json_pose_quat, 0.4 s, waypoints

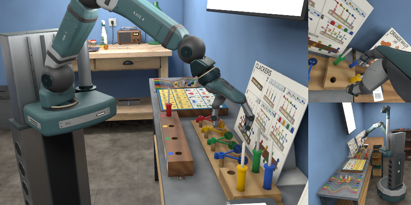R 641 226 198, 0 -1 -100, 93 36 0, 64, tips 15 7 124, 24 86 125, 6 86 125. Base. Camera 1101 -461 541, -71 63 -32, 67 74 -2
{"arm": {"position": [0.641, 0.226, 0.198], "rotation": [0.006, 0.566, 0.824, -0.004], "gripper": 0.064, "thumb": [0.015, 0.007, 0.124], "index": [0.024, 0.086, 0.125], "middle": [0.006, 0.086, 0.125]}, "base": [0.000, 0.000, 0.000]}

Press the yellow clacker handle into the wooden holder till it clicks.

{"arm": {"position": [0.711, 0.191, 0.206], "rotation": [-0.002, 0.609, 0.793, 0.000], "thumb": [0.015, 0.007, 0.125], "middle": [0.006, 0.087, 0.125]}}
